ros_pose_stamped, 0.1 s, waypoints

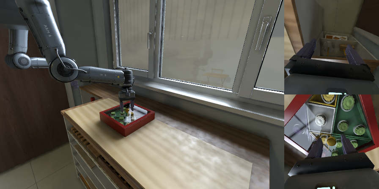R 404 -282 826, 0 0 -100, -94 35 0, 58. L 270 359 870, 0 0 -100, 0 100 0, 94. Base. Camera -25 -904 1206, 63 70 -35, 74 -67 1
right_pose: {position: {x: 0.4039, y: -0.2819, z: 0.8260}, orientation: {x: -0.568, y: 0.823, z: 0.002, w: 0.001}}
right_gripper: {position: 0.0581}
left_pose: {position: {x: 0.2701, y: 0.3594, z: 0.8702}, orientation: {x: 0.000, y: -1.000, z: 0.000, w: 0.000}}
left_gripper: {position: 0.0940}
base: {forward: 0.0000, left: 0.0000, turn_left: 0.000}

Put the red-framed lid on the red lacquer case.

right_pose: {position: {x: 0.4061, y: -0.2818, z: 0.8510}, orientation: {x: -0.568, y: 0.823, z: 0.003, w: 0.000}}
right_gripper: {position: 0.0940}
left_pose: {position: {x: 0.2703, y: 0.3596, z: 0.8703}, orientation: {x: 0.000, y: -1.000, z: 0.000, w: 0.000}}
base: {forward: 0.0000, left: 0.0004, turn_left: 0.000}
